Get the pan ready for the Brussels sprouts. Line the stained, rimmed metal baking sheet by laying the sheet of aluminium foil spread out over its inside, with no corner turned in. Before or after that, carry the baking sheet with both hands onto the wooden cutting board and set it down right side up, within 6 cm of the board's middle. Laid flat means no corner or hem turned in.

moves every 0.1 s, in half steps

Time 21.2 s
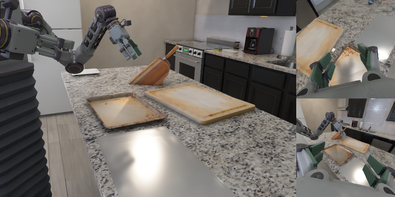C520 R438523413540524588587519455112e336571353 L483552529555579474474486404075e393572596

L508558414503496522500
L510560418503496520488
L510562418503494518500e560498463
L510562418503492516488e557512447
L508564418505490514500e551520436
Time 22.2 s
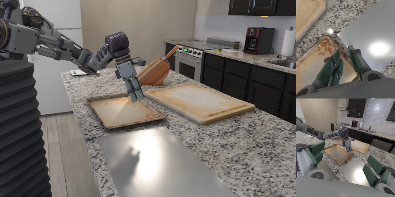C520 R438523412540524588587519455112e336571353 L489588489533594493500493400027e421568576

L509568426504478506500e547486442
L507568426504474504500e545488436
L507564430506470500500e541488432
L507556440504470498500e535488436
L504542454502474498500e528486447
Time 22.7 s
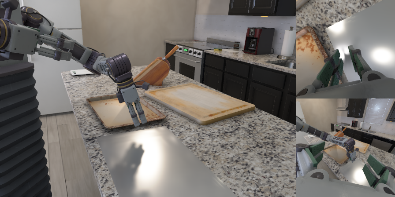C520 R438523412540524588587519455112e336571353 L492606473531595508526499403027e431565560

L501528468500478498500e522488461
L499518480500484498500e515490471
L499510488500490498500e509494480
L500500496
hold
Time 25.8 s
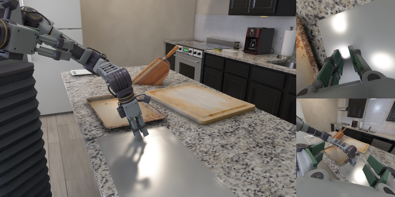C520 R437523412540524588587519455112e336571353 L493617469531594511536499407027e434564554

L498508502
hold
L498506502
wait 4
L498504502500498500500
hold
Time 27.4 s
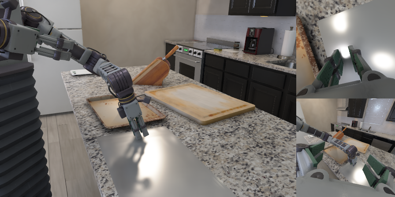C520 R438523412540524588587519455112e336571353 L493617469531594513536501407027e434564553

hold
hold
hold
L498506504500500500493
hold
hold
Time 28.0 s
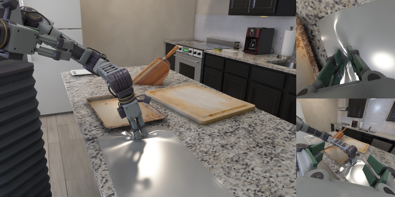C520 R438523412540524588587519455112e336571353 L493617469531594513536501407021e434564553

hold
L500506504500500500492
hold
L500504504
hold
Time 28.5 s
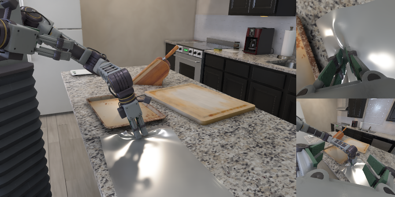C520 R437523412540524588587519455112e336571353 L493617469530594513536501407013e434564553

L500506504500500500495
hold
hold
hold
L500504502500500500495
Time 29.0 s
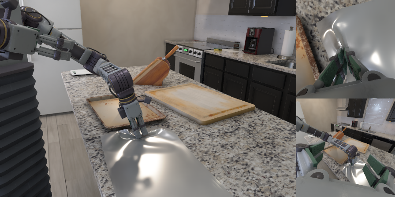C520 R437523412540524588587519455112e336571353 L493617469530595513536501407004e434564553

L500506504
hold
hold
hold
hold
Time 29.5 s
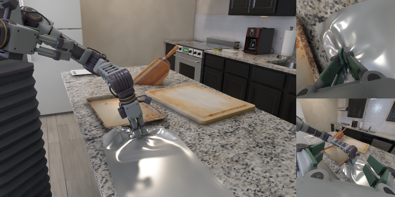C520 R437523412540524588587519455112e336571353 L493617469530595512536501407002e434564553

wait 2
R500498504 L498502504
R503500514498504504500 L498484506502500498500
R509502528494510510500 L498462510
R514510545489516514500 L499436516500500498500
R519520557487518515497 L499426528498502500500
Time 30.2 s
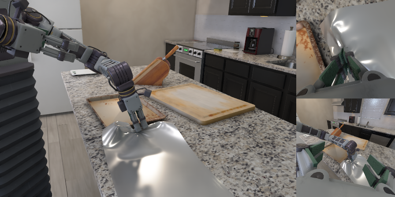C520 R441525419545532584582523447112e337569351 L493609471531594513536500407002e435562555

R521534565487518517500 L498424548500506500500
R523542567489518516490 L501432568500510500500
R523550565489516514500 L502450586500512500500
R523556563490514510492 L499470598500512500500
R521558561492512508500 L497486602502510500500
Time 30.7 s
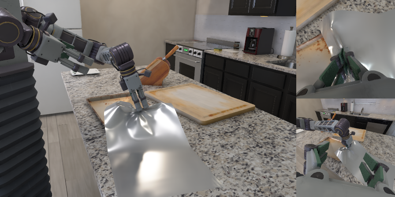C520 R447538435551545573570527434095e344567352 L494596491533594509527500404002e432555573

R519560559494510508493 L493494602502508502500
R517560555494510506500e525522531 L489496600500506502500
R518564553494510504493e520526535 L487498602500506500500
R516566553494508504500 L483498601
R516564551494506502493 L477496599
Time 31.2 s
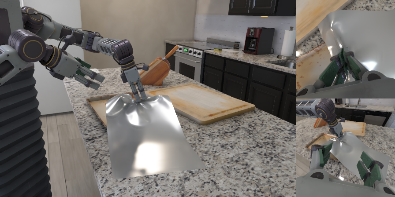C520 R453555450554552566563527428080e349573360 L491596518533594508522500403002e420543597

R516564547496506502500 L472498595
R516564545496506500493 L470498593
R514562543498506498500 L466498589500496502500
R512564543498506498493 L462496584
R512564541498504498500 L458496580500494500500
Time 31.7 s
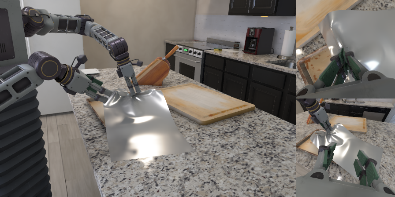C520 R458573462558553562560525424063e351579368 L483596541533594508524500403002e405521613

R514562541498504498500 L454496580500492500500
R514564539498504496494 L448498580500492500500e443408517
R512566543498502494500 L440498579500490502500
R512572543500502492500 L434498579500488502500
R512570541500502490500 L430496575502488500500
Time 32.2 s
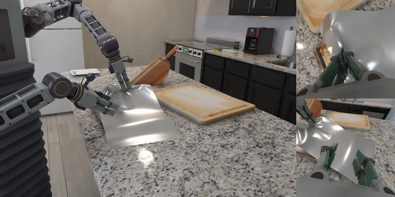C520 R463591473561551560559521422057e350586377 L468596563532594511533500406002e389494618

R512568537500502490500 L431496567502486500500
R511558531502500490500 L435496555500488502500
R507546522502500490500 L448498542500490502500
R503536514502500492500 L461498528500492500500
R502522508502500494500 L473498517500494500500
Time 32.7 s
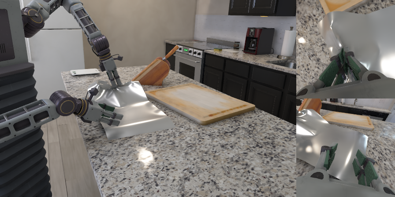C520 R465604480565545561561518423057e348590384 L455596575531594514542500409002e376479615

hold
R498498500
L498496500
hold
hold
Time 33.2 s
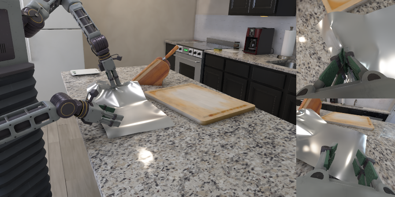C520 R466605480565544561561517423057e348591385 L454596575530594514542500409002e375477615

hold
R496494498 L496496498
R494492498 L496496496
hold
hold
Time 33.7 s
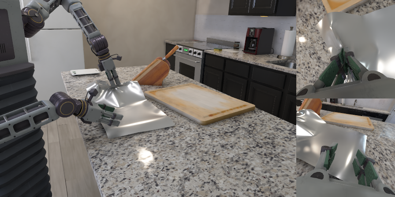C520 R465604480565544561561517423057e347591385 L454596575530594514542500409002e375477615

hold
hold
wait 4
L489510514
L483524527
L478542535
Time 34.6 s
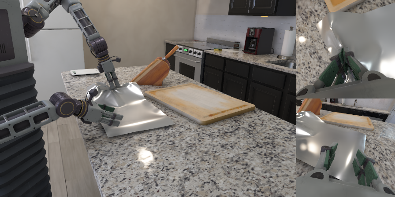C520 R465604480565544561561517423057e347591385 L452600579530594514542500409002e375477615

L480550533
L483552525
L487546519500500500538
L492526510
L496504502
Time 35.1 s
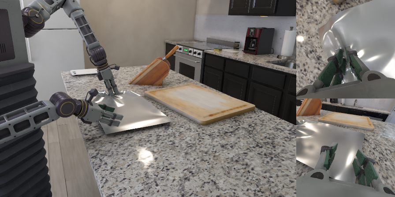C520 R465604480565544561561517423057e347591385 L450611584530594514542500409022e378481616

L498492498
L498490500
L504478504502498496500
L514466509500494490500
L527460519501490482500
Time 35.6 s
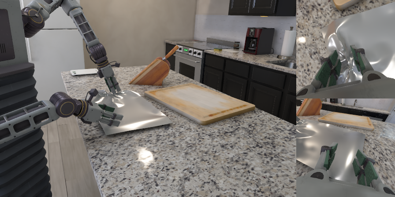C520 R465604480565544561561517423057e347591385 L452606586534593515545498411040e376479616

L539460528501486476509
L545474530503486472500
L545490532503484472515
L543506530501484472500
L537512526501484474500
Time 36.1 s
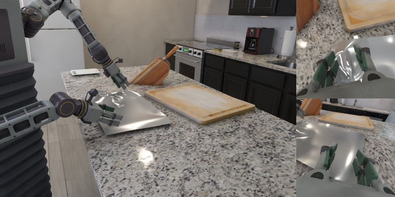C520 R465604480565544561561517423057e347591385 L464604594552582523555488417056e372484618

L525512519503488478500
L514508511503492482500
L506502504
L500498500500498496500
hold
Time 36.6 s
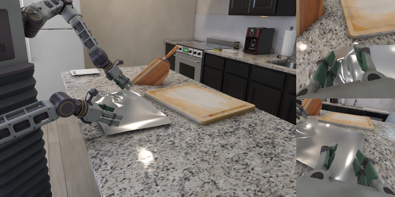C520 R465604480565544561561517423057e347591385 L467606596559576527558483420056e373491620

L496496498
hold
hold
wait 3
R498496498e506510502 Le498506498
Re508518502 L498494498e492510498
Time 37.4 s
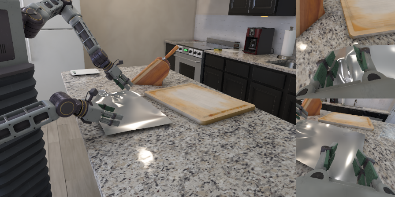C520 R465604480565544561561517423057e347591385 L467606596559576527558483420056e373491620

Re510526500 Le488514495
R498492500e512526501 L498492500e486512495
Re512528501 Le484514495
R498494500e514532501 Le482516493
Re514534501 Le482518493
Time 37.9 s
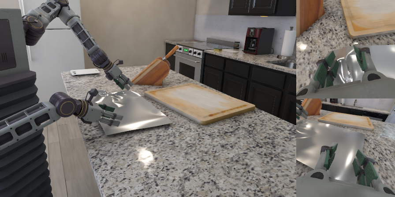C520 R465604480565544561561517423057e349599384 L467605596559576527558483420056e368494619

Re516536501 Le482518491
Re516534501 Le480518491
Re516534501 L496496500e482518489
Re516532501 Le482516489
Re518532501 Le484516489
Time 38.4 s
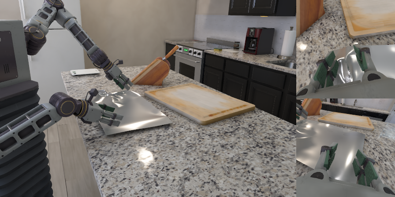C520 R465604480565544561561517423057e353608384 L467605596559576527558483420056e362498616

Re518532501 Le485518487
R498496498e518532501 Le485518487
R498496498e518532501 Le485518487
Re520532501 Le485518485
Re520530503 L496498500e487518485
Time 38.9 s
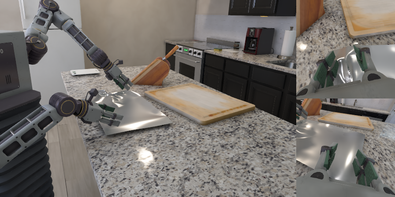C520 R465604480565544561561517423057e357616384 L467605596559576526558483420056e357502612

Re516524503 Le490516490
R498496500e512516503 Le494512492
Re510512502 Le498510496
hold
hold
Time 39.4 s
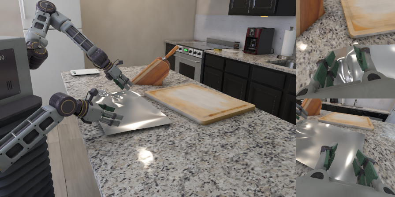C520 R465604480565544561561517423057e359621384 L467605596559576527558483420056e354505610

hold
hold
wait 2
R498500498
R498504498502502498500 L498502500502500498500
R498508498504502496500 L498504500
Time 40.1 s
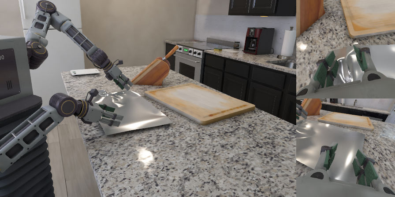C520 R466605480566544561561517422057e359621384 L467606596559576527558483420056e355505610

R496510500504502494500 L498506498502500496500
R498508498504502494500 L496504500502500496500
R498508498504502494500 L496504498502498496500
R498508498504500494500 L498504498502498496500
R498510500 L498508498502500498500
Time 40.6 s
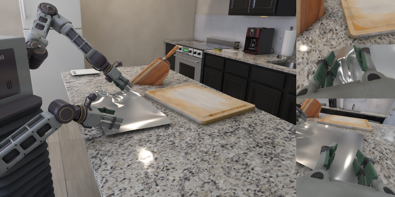C520 R466608480568538562561517422057e354624384 L467608596561573529558482420056e355508612

R498510500 L498508498
R498508500 L498508500
R498508500 L498508500
R496508500 L496508500
R496510498 L496508498
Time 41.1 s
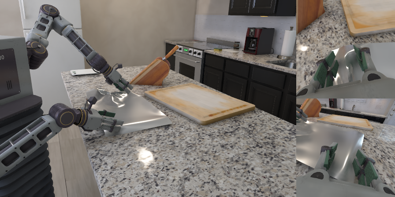C520 R466611480569538562561518423057e353624385 L467611596562573529558483420056e357510613

R496510498 L498508498
R498510498 L498508498
R498510500 L498508498
R498510500 L498508500
R496514500 L498510500
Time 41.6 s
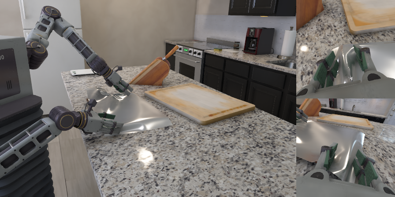C520 R466613480569537562561517423057e352625385 L467614596562573529558483420056e358512614

R498498500500500500500 L498496498
hold
R498498498500500502500 L500494500
hold
hold
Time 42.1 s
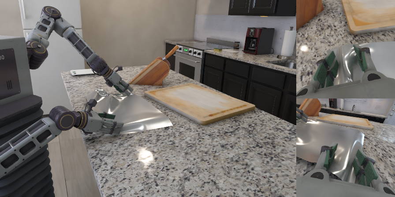C520 R466613480569537562561517423057e352625385 L467614596561573529558483420056e358512614

hold
hold
R498498500
hold
R498498500500500502490 L498496500500500500460
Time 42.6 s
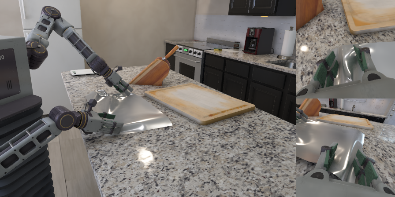C520 R466613480569537562561517422057e352625385 L467614596562573529558483420056e358512614

R498500500500500502490 L496496500500500498460
R498502500500502502490 L496494498500500498460
R496502502500502500490 L498496498500500500490
R496502500500500500490 L498496498500500500490
R496502500500500502490 L498498500500498500490
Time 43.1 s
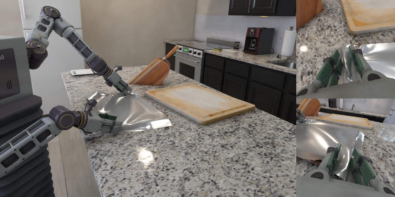C520 R466613480569538562560518422037e352625385 L467613596562573529557483420033e358512614

R498500500500500502490 L498498498500500500490
R496502502500498500490 L498498498500500500490
R496500502500498500490 L500498498500500500490
R496500502498498500490 L500498498500498500490
R494500502498498500490
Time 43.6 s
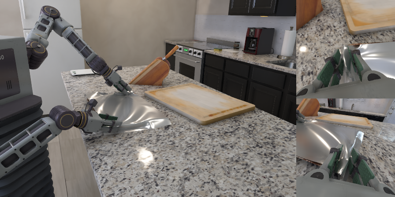C520 R466613480569538561559518421028e352625386 L467613596562573528556482419025e357511614

R494500502500498498490
R494500502500496498500
hold
hold
hold
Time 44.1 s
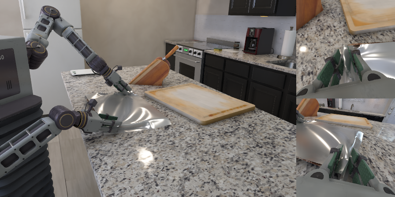C520 R466613480570538561559518421027e352626386 L467613596562573528556483419025e357511614

hold
hold
hold
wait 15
Re515482477
Re524468459
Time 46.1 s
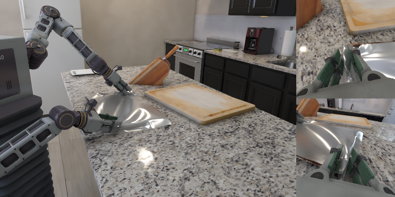C520 R466613480570538561559518421027e353625385 L467613596562573528556483419025e357511614

Re528460453
Re528460455
Re528458457
Re528458461
Re526456463
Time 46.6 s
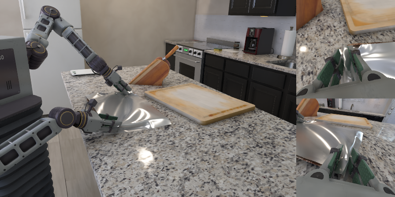C520 R466613480570538561559518421027e358616375 L467613596562573528557483419024e357511614

Re526454465
Re528452467
Re527452469
Re525454471
R494492502e521460477 L500490500
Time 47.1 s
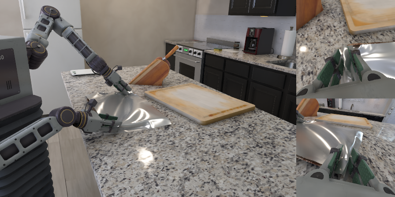C520 R466613480570538561558519421027e364606367 L467613596562573528557482419024e357511614

R494480502e519468485 L500478500
R504460506498496498500 L514458503502498498500
R516440509498498498500 L532440505500500498500
R529440515500500498500 L555440513500502500500
R543456522500502498500 L577456518500504500500
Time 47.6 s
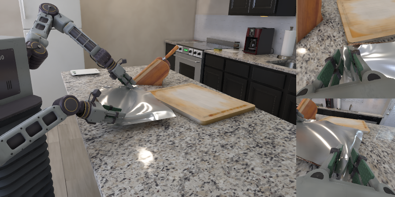C520 R471603482571539559557518420027e370601368 L475603598563573526554483418024e357508612

R553474524500504498500 L591476520500506500500e568514511
R557486525500506498500 L595488518500506498500e573524513
R555490525500506498500 L593490518502506498500
R551494526500504498500 L591490518502506498500
R551492526500504498500e538484546 L589490518500506498500
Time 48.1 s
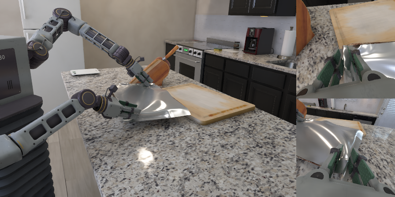C520 R487602488576539553550518415027e379600381 L501602603564574521547483414024e374514615

R553492526500504498500e540476544 L591492516500506498500
R555492527500504498500e540470544 L593492516500506498500
R555494527500506498500e536474550 L593492516500504498500
R553492528500506498500 L591490516500504498500
R551492526500504498500 L587492516502506498500
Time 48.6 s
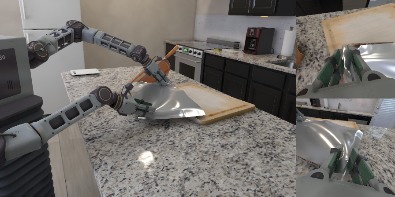C520 R503602494580539546542518411027e388595393 L526602608566574515541482410024e390529617

R547490526500504498500 L583490516502506496500
R543492524500504498500 L575492513500504496500
R539492522500502498500 L569492513500502498500
R539494520500502498500 L566492511502502498500
R537496520500502498500 L564494511502504498500
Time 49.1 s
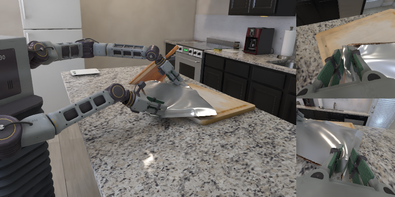C520 R516602500582539541536518409027e394591407 L546602612567574511534482408024e405554614

R535498522500502498500 L564496511502504498500
R535500520500502498500e520462551 L564500511502502498500
R535504520500502498500e522452549 L564502509502502498500
R533506518500502498500e522448553 L560504507502502496500
R525510513500502498500e514456549 L548506504502502496500
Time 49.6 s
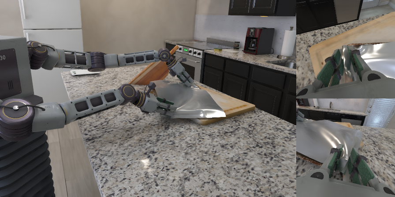C520 R527605505585539536532518407026e398582419 L563605615567573506529482406024e422571599

R516508511e510464541 L532506501
R504508506498498498490e507474528 L514504499
R494506502e503486516 L500502496
R492508502500496500500
L498500496
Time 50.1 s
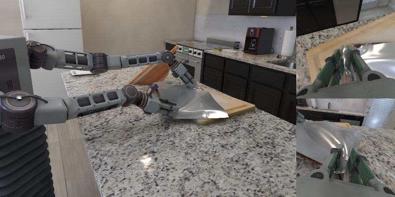C520 R529606505586538535530518406026e399577424 L566607615568573506528482406024e427572593

hold
hold
hold
hold
hold
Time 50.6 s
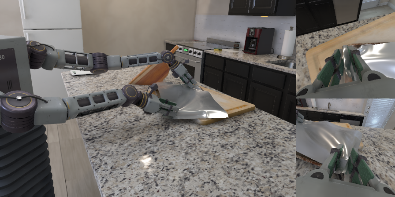C520 R529606505586538535530518406026e399577424 L566607615568573506528482406024e428572593

hold
hold
hold
hold
hold
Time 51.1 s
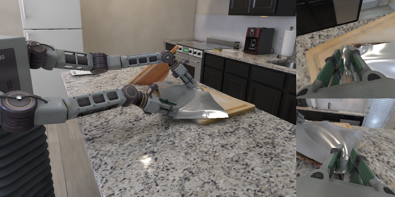C520 R529606505586538535530518406026e399577424 L566607615568573506528482406024e428572593

hold
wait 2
R492506502498494502531 L498496496500498500533
hold
R492504502 L498494496
R494500500 L498492496502496500500
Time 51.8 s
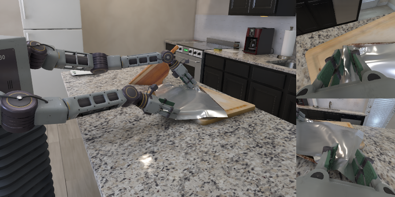C520 R529607506585539536532517407056e399577424 L567607615568573506528482406026e428572593

R496492498 L498490498
R494488498 L496484498
R494472498 L492470500
R490456498 L490456498
R474452489 L474462489502498502500
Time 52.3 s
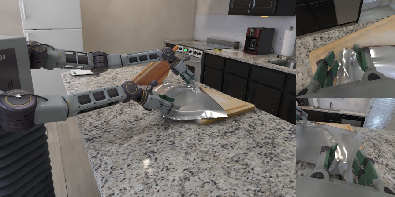C520 R528601506585539537532517407057e400575422 L566601615568573507529483406057e428570593

R455458480 L455476476504496504500
R443466473 L445484469504496506500
R433464473 L440482465504496506500
R427462471502500500500e489510431 L432484459504496508500
R419460466e487504427 L424486452504494508500
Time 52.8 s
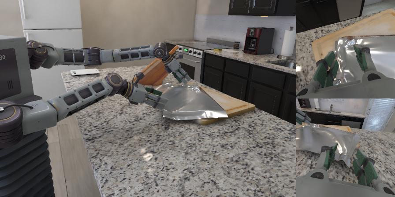C520 R512591499585538537532518407057e398578403 L552598605563576513534488407057e416566605

R412462462 L420486446506494508500
R404460460 L419486438506496510500
R402462457 L419486434506498508500
R402466457 L421488432506498508504
R400470457e471502437 L423490428506498506500
